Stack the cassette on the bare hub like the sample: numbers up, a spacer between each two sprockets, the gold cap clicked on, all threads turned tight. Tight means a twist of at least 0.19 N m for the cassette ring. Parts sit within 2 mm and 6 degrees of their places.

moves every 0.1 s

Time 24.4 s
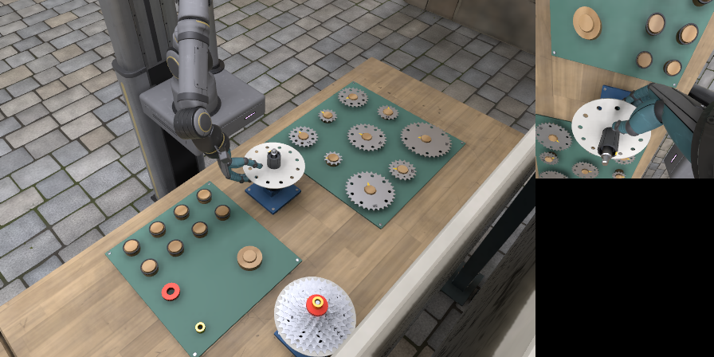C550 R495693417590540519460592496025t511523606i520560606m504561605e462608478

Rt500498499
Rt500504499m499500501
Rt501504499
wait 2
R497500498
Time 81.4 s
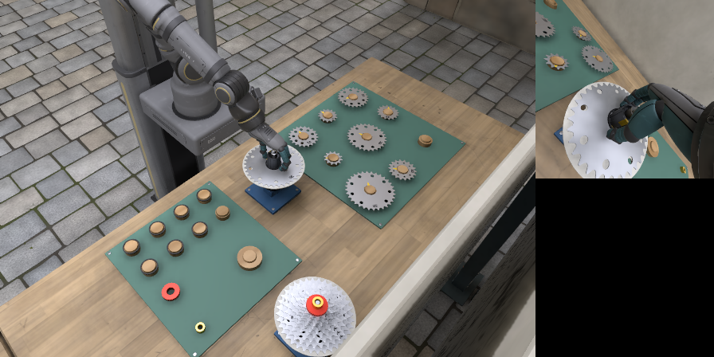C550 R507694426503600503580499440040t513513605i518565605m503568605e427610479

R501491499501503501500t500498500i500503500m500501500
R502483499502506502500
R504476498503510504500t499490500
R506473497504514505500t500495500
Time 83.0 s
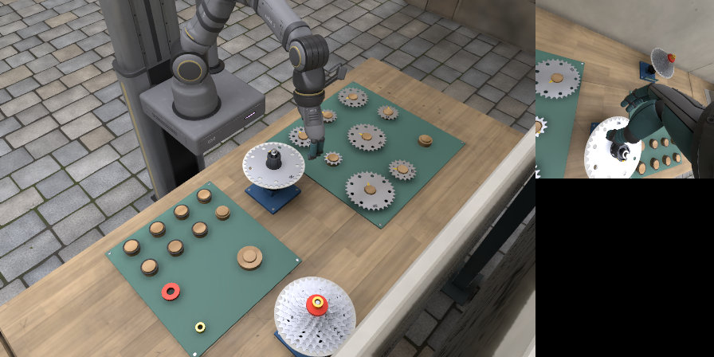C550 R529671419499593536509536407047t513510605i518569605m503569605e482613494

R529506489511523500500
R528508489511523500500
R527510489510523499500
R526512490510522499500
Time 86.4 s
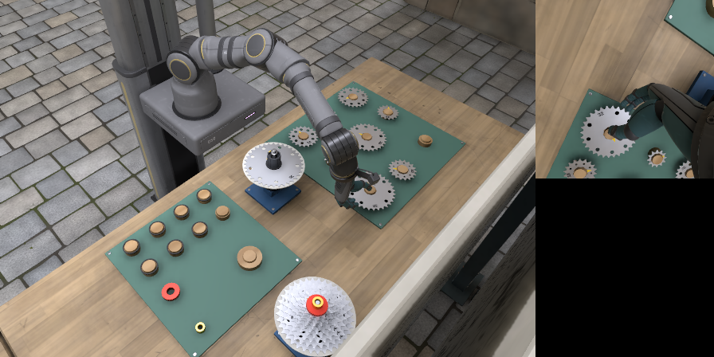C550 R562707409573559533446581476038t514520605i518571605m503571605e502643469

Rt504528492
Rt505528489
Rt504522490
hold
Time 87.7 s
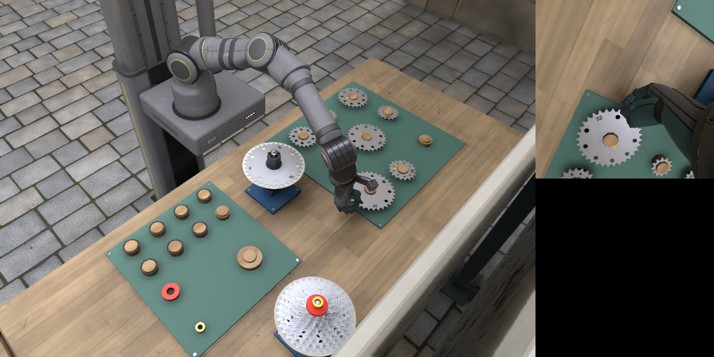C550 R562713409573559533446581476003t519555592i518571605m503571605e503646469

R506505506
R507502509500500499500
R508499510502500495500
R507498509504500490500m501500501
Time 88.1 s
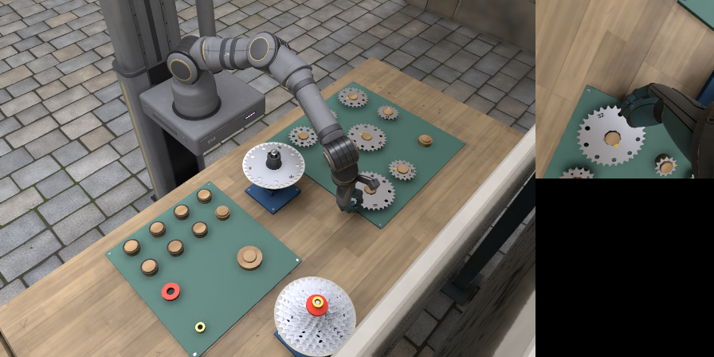C550 R565714412574558534447582476003t519555592i518571605m503571605e503645470

R505497507506500486500m501499501
R503497506506500485500
R501498504505500489500i500499500
Ri499498500
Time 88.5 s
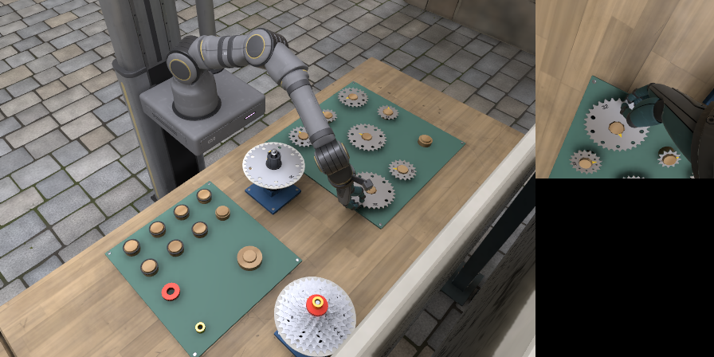C550 R566713414582544537460590482003t519555592i518572605m504571606e501642469

R500499501
Ri499498500
Rm499500499
Ri501499500
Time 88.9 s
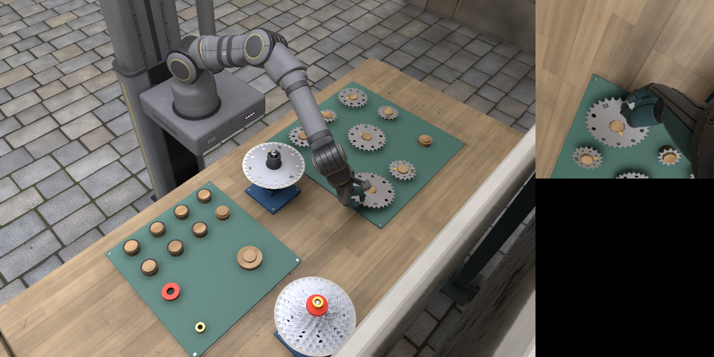C550 R566713415583542537462591483002t519555592i517570605m504571606e501642469

Ri501488500m500491499
Ri502487500m500491500
Ri501487499
Rt499501500i500487498m500495500
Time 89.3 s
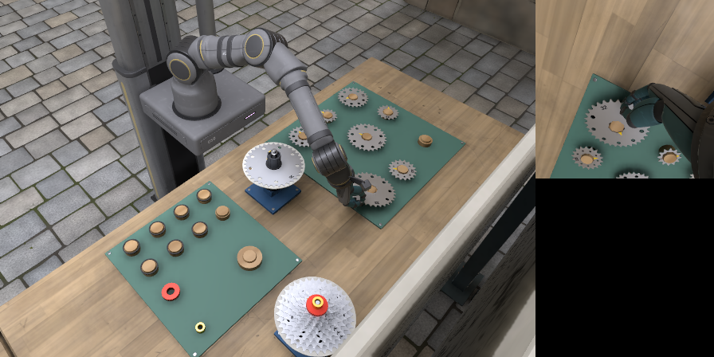C550 R566713415583542537462591483000t519554593i519561606m503564605e501642469

Rt499503499i499486498m500493500
Rt498505498i498486497m500492499
Rt498507496i498486496m500491498
Ri498488496m500491497
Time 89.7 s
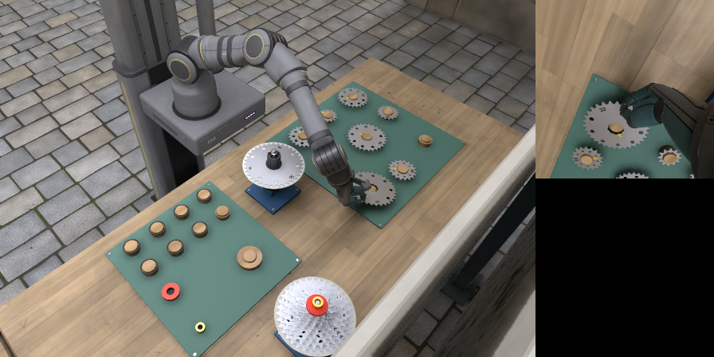C550 R567713415583542537462591482000t518553595i518559606m503560606e501642469

Ri498490497
hold
hold
R499496500
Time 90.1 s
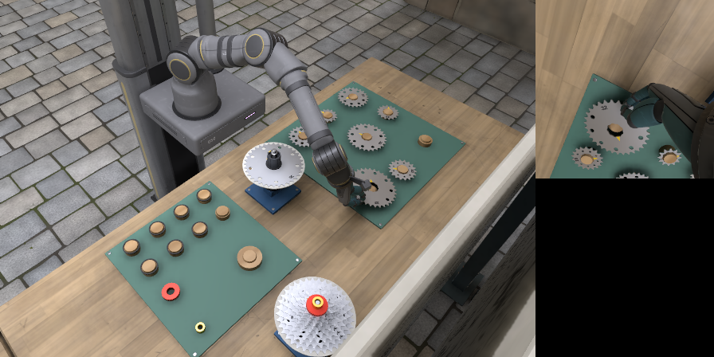C550 R567713415583542537462591482000t517553595i516559606m503559605e501642469

R499493500
R498488499502500497500e498496501
R498484499503500494500e496494499
R498481499504500491500e494492498
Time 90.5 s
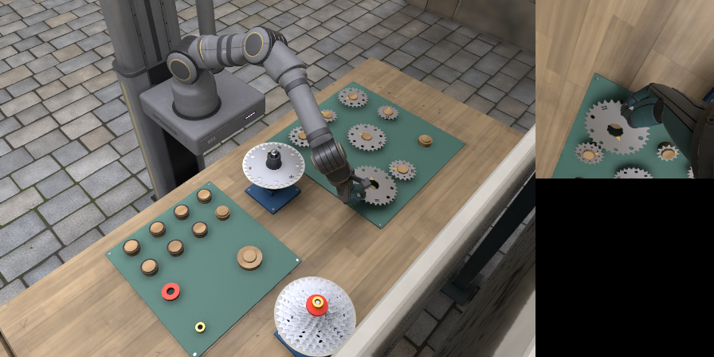C550 R566710415584540538464592484000t517553595i516559606m503559605e501641469

R498480499504500491500
R498485499503500493500
hold
hold
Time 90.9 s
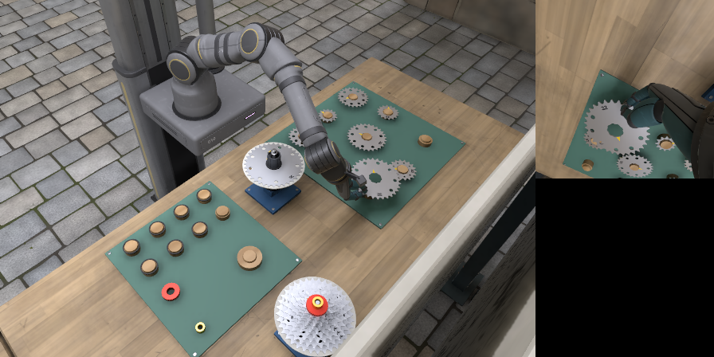C550 R566705415587532539471595487000t517553595i516559606m503559605e499639469

R499499499501500499500
hold
hold
R500499500
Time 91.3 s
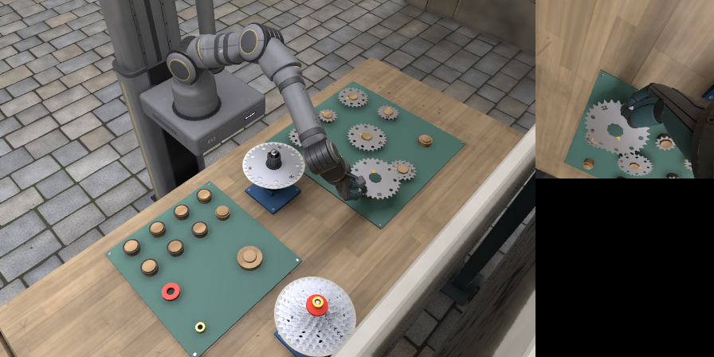C550 R566705414587531539472595487000t517553595i516559606m503559605e499639468

R499495500
R498488500500499500500
R492479499500497500500
R484469498499493499500
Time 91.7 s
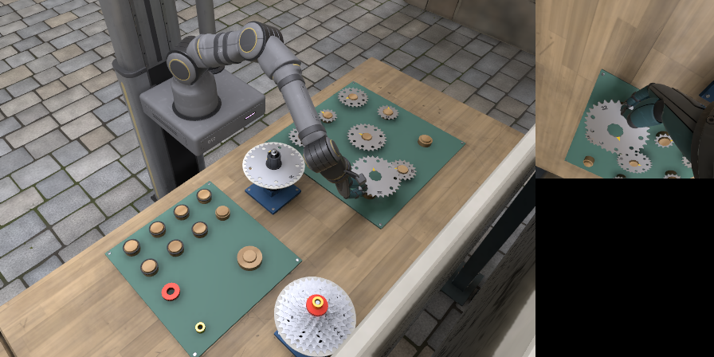C550 R565702414586531540472595487000t517553595i516559606m503559605e498637468

R472462497499488499500
R460458496499483499500
R450458496499480499500
R444460496499478498500
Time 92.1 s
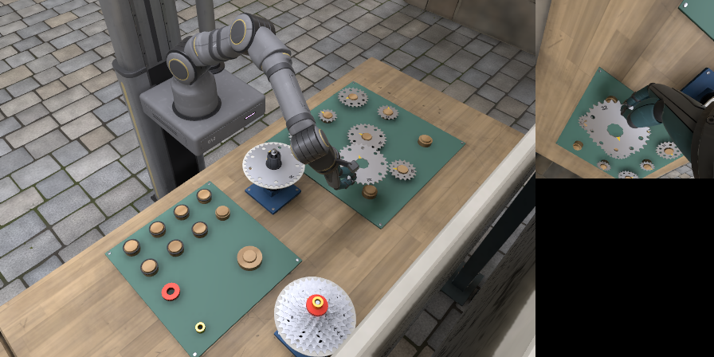C550 R554690414579531552475595481000t517553595i516559606m503559605e493632467

R440463496498477498500
R437466496498476498500
R436470497499476498500e482492490
R434474498499476498500e483494490
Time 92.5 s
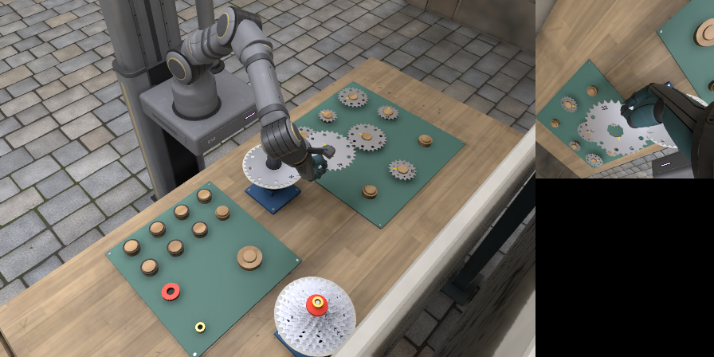C550 R534678413564531570483595473000t517553595i515559606m503559605e486627464

R436481499500477498500
R439488500500479498500
R449498501500483498500
R461508501500487498500
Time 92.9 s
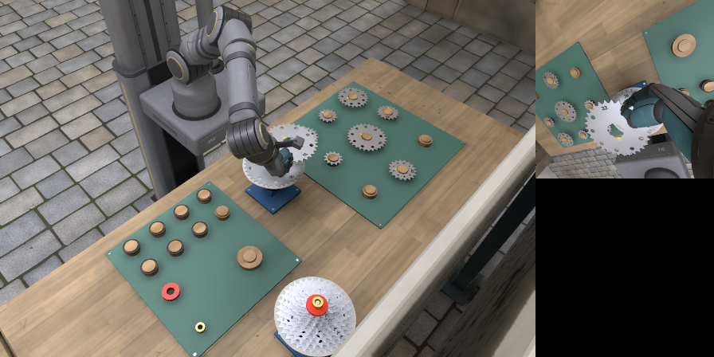C550 R514674414547531583492595470000t517553595i515559606m503559605e481625461

R475515500500492499500
R487518500
R494518500
R499517500
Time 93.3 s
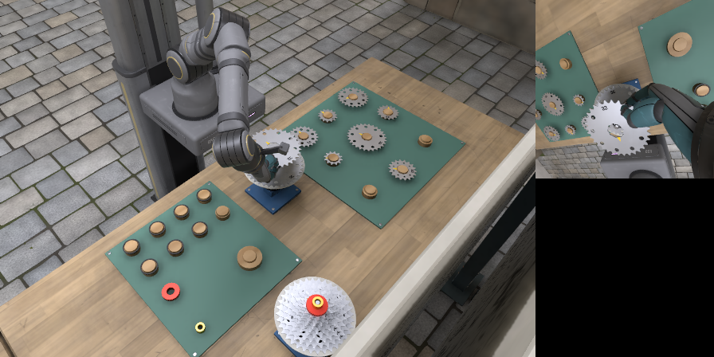C550 R507678414541530586495595469000t517553595i515559606m503559605e480626460

R500513500
R500508500
hold
hold
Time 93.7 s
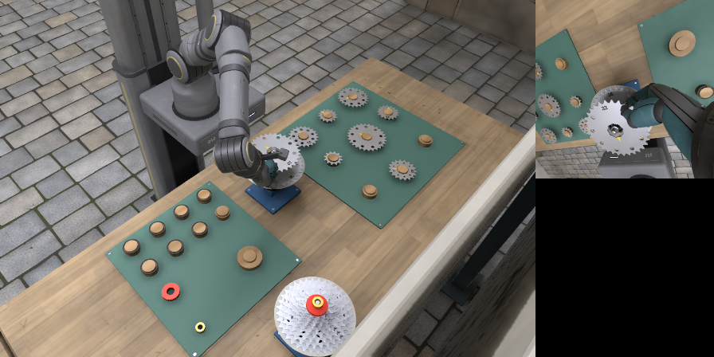C550 R507682414541530586495595469000t517553595i515559606m503559605e480627459

hold
hold
hold
hold
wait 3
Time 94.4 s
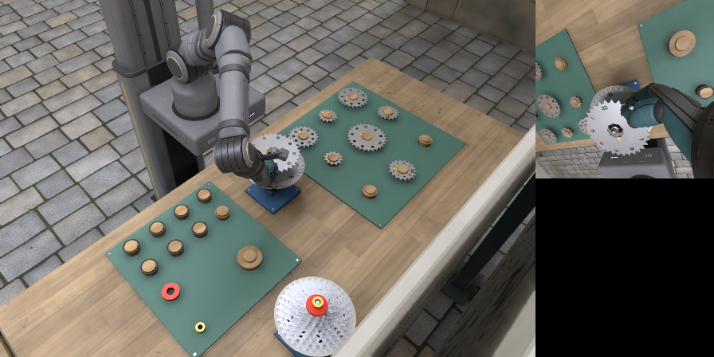C550 R507682414541530586495595469000t517553595i515559606m503559605e480627459

R500498501495501499500
R501497502491501498500
R501497503489501498500
R500498503491500499500
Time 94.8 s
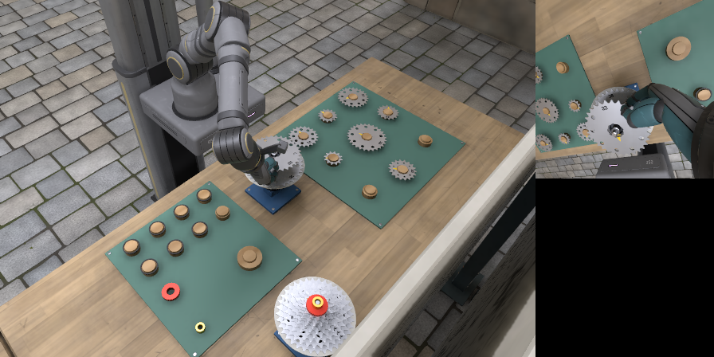C550 R508682415543537583496592460000t517553595i515559606m503559605e480624463

R499499501494500500500
hold
R500500498500500500500
R500501497502500500500
